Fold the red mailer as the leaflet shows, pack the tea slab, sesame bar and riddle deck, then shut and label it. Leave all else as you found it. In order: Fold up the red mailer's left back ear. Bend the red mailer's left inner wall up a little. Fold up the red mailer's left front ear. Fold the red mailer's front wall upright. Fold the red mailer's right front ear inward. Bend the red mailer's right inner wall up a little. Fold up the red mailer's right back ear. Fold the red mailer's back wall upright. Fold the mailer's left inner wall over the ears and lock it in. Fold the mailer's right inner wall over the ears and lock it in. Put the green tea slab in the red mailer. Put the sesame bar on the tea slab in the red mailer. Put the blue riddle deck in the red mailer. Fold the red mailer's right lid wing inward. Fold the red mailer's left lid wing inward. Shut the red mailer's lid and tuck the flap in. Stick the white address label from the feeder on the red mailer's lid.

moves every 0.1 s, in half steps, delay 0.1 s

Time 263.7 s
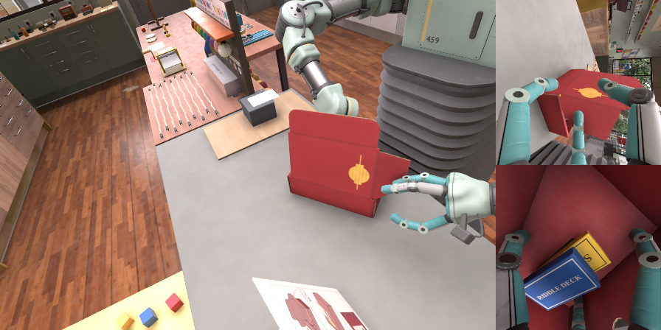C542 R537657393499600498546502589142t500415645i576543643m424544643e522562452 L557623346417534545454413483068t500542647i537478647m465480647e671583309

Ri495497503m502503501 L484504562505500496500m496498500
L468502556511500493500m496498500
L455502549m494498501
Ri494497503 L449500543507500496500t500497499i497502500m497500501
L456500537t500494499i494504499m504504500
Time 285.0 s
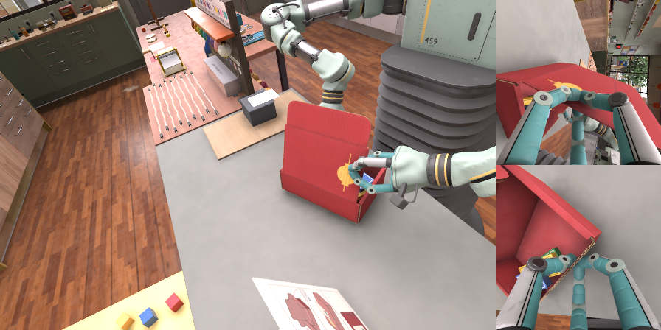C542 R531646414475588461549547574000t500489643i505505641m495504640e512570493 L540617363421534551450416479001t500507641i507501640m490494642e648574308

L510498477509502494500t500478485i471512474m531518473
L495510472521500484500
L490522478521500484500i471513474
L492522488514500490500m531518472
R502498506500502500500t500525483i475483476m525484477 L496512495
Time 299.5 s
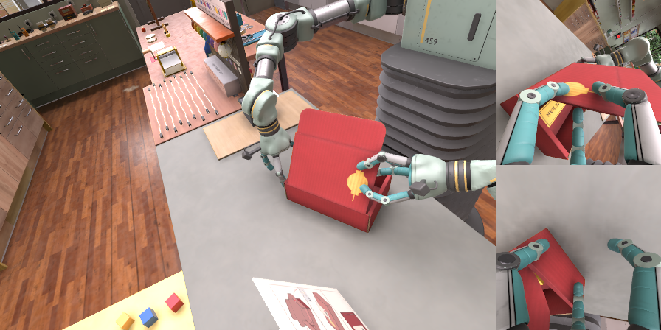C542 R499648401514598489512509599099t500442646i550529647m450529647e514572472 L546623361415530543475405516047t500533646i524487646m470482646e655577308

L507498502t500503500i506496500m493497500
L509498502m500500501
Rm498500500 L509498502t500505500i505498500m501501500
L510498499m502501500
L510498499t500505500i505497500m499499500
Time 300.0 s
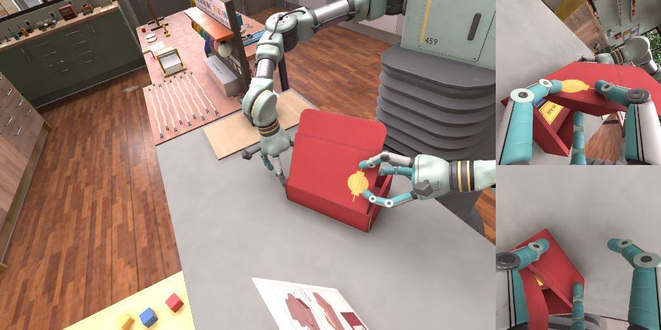C542 R499648401514598489512509599099t500442646i550529647m450528646e514572472 L548624361415530543475405515062t500538646i532481647m464479647e657578308

L513498494
Rm499501500 L514498492t500504500i504497500m497498500
Rm499501501 L516496489t500504500i503498500m497498500
L517494485t500504500i504498500m496498500
L526492474503500497500t500504500
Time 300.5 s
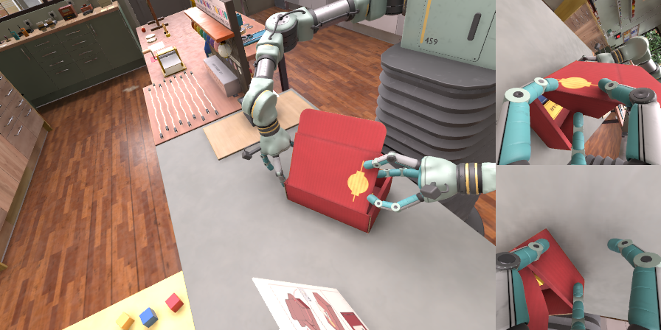C542 R499648401514598489512509599100t500442646i550529647m449529647e514572472 L550624359415530543474405515072t500544646i538478646m461477647e661580308

L536492457507500494500m499499500
L546490446509500494500e576540514
Rm501500500 L553488436517498487500t500502500i503498500m498499500e573526516
L555486429534494478500t500502500e561502512
Rm501500499 L548488431553488465500t500504500i504498500m497498500
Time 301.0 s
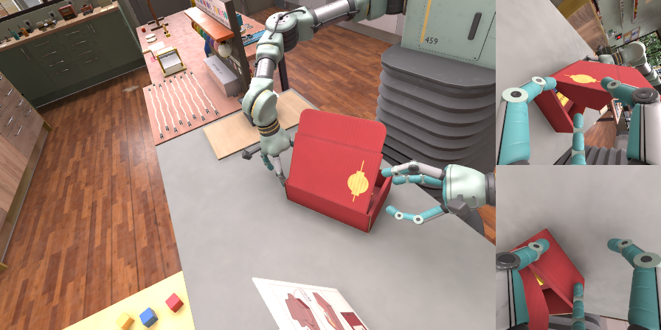C542 R499648401514598489512509599100t500443646i550529647m449529647e514571472 L558623349416531545469405509079t500547646i541476647m459476647e673586310

L531492446569484456500
L515494463580480449500t500503500i502499500m498499500
L504498476582476445500
R492474508 L499502482584474442500i501499500m498499500
R479430520 L498502486581474441500
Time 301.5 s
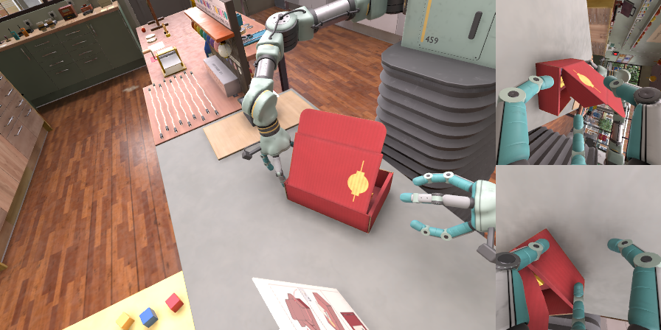C542 R499648401514598489513509599099t500443646i550529647m450529646e514571472 L564622339421533551444427461086t500551646i544475646m456475647e679584311

R466386526501502502500 L499504488581474441500t500501500i501499500
R461360523503506503500 L499502488579474439500
R463352510505512505500 L497504488578474437500t500501500i501499500m499500500
R465350495510518508500 L495504489578474435500
R468348482511522509500 L493504489578472435500t500501500i501499500m499499500
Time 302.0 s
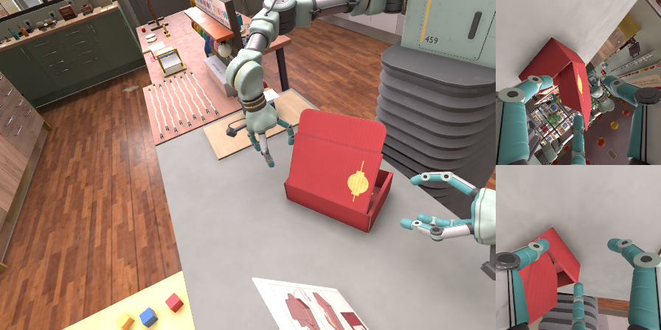C542 R492626404512599490516508598099t500443646i550529647m450529646e514559474 L563623336425535556437487424088t500552646i545474646m455474647e675582310

R469348477513526511500 L493504489575472434500
R481350470512528513500 L494504491575472434500t500501500i501500500m499499500e465484493
R502356460510530514500 L492504494573472433500t500501500i501500500e463484493
R535382445506530513500 L492502494573472433500t500501500i502499500m499500500
R573418433499530513500 L492502494572470431500t500501500
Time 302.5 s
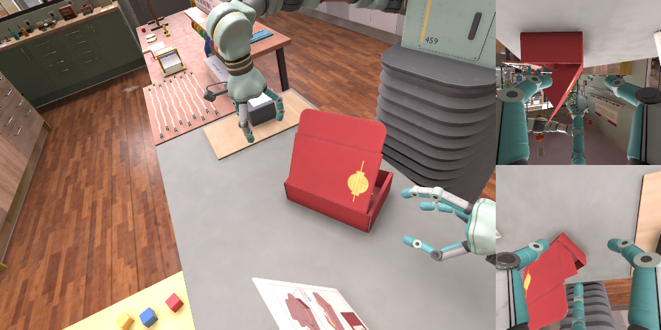C542 R488596398503600497534502594099t500443646i550529647m450529646e522542462 L562625334430536562462554425090t500553646i546473646m454473647e670580309

R604456424496526509500 L492504492572470429500t500501500m498499500
R624482421492524508500 L492504494572470429500
R630494421491522506500 L492504492569472427500t500501500
R634498420489522505500 L492504494569472427500
R634500420489520505500 L492506492567472426500t500502500i501499500
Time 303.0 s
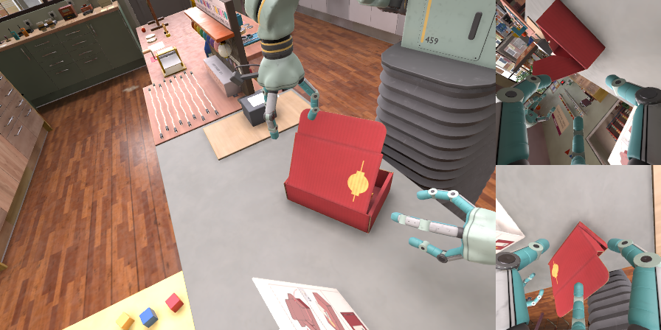C542 R509589382495600494550507587099t500443646i550529647m450529646e528533455 L560626332435537567511591460093t500555646i547473646m452472647e663578308

R634502420489520505500 L490506492567470426500t500501500
R611500435491518505500 L489506491564470424500t500501500i502499500m499499500
R572500460 L488506493564472424500i501500500e442486501
L485506492564472423500t500501500i501500500e441484504
L484506494561472421500m499500500
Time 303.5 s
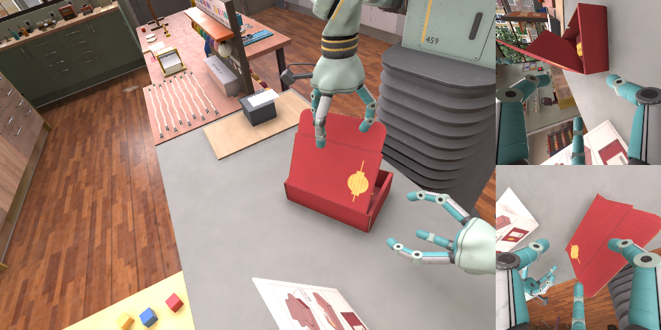C542 R530589368491599489559514579099t500443646i550529647m450529646e534532446 L558628330441536572560579510096t500556646i549472647m452472647e655576308

R500498506 L479508493561472421500t500501500i501499500m499499500
L479508491559472420500t500501500
L465516487556472425500t500501500i501499500m499499500
L444524484550476431500t500501500m499500500
L418534489536482449500t500501500i501500500
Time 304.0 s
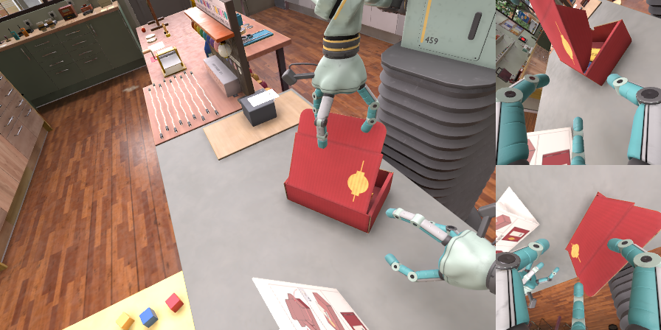C542 R531589368491599489559514579099t500443646i550529647m450529646e534532446 L553631327446536576584526548098t500557646i549471647m451471647e643574309

L395542502521490470500m499500500
L386540523t500501500i502499500m498499500
L391536548t500501500i501499500
L402530566t500501500i501499500
L411526576t500501500
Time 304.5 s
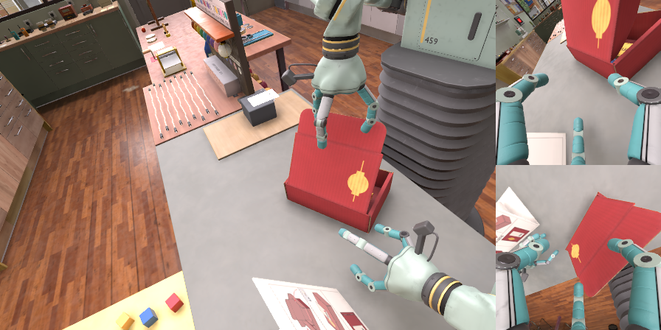C542 R530589368491599489559514579099t500443646i550529647m450529646e534532446 L533639329448535578584503554101t500559646i551471647m449471647e618584318

L414524581t500501500i501499500
L415522583t500501500
L430520571
L455510547i501500500
hold
